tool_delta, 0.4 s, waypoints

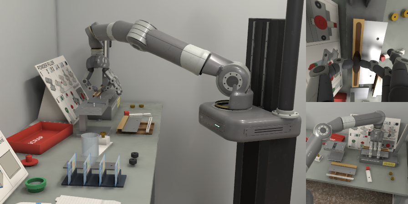R -252 378 1898, 5 100 0, 100 -5 -5, 16, tips 0 -22 158, 30 95 176, 0 18 160, -30 98 175. Base. Camera 493, 0 22 98, 100 -2 0

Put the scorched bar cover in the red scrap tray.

R457487452500499502485t500506497i500500500m500488494r500496501 B500500500
